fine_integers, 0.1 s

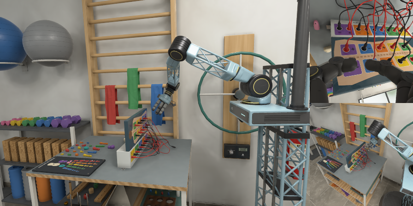R 690 -321 1077, 52 27 -81, -8 96 26, 14, tips 0 -20 157, 30 122 159, 0 17 159, -30 124 157. Camera 542 1211 1394, 10 -98 -15, -99 -10 -4
68955,-32051,107733,-53,25610,3760,1360,0,-1995,15706,3034,12240,15915,0,1695,15880,-3034,12449,15702

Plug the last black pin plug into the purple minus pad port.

64422,-30922,105282,87,26083,3113,318,0,-1689,15583,3034,12220,15919,0,1333,15773,-3034,12073,15969
